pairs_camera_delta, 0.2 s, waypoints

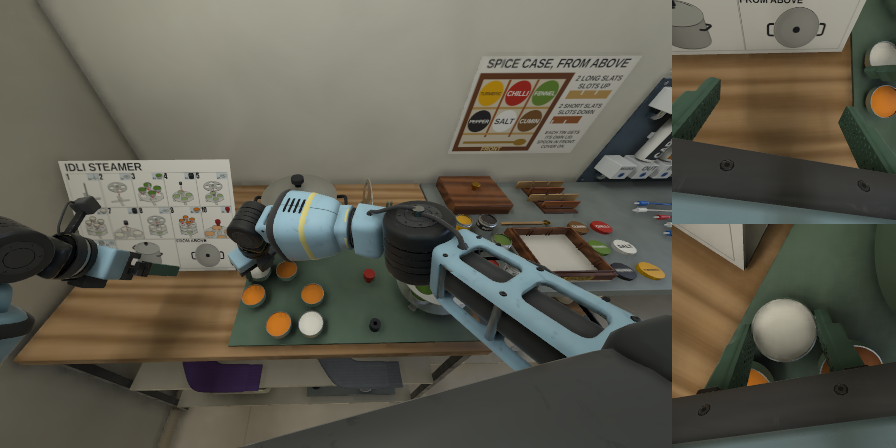R -202 120 635, -18 57 80, 70 -50 51, 55. L -390 85 495, 12 26 96, 97 16 -17, 110. Base. Head -12 45. Camera 572, 0 -71 -71

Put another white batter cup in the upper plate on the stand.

R: position x=+0 y=-4 z=-4 grip=-10 | base forward=+0 left=+0 turn_left=+0.0
